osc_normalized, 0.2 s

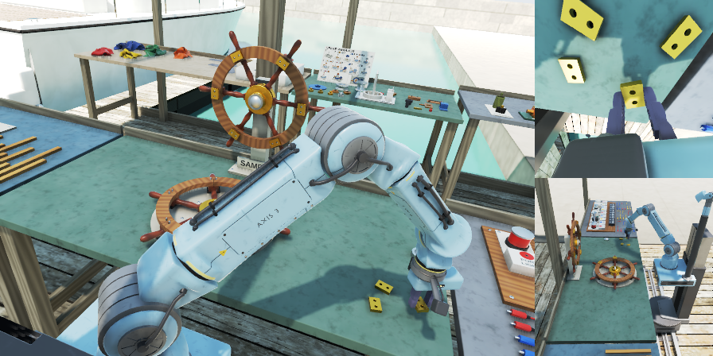R 416 -449 51, 1 0 -100, 45 -89 0, 25. Base. Camera -251 -288 651, 84 26 -48, 34 -94 8

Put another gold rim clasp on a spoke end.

[-0.003, 0.243, 0.223, 0.000, -0.002, 0.056, 1.00, 0.000, 0.000, 0.000]
